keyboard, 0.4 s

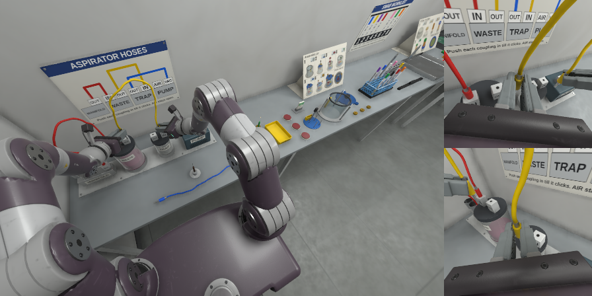R -287 604 527, -88 38 29, 31 0 95, 14. L -426 560 460, 5 39 92, 100 1 -6, 15. Base. Camera 864, 0 83 56, 100 0 0

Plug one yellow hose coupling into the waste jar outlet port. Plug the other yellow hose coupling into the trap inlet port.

R> a9 f12 w44 k1 x14 L> a39 f13 w22 x15
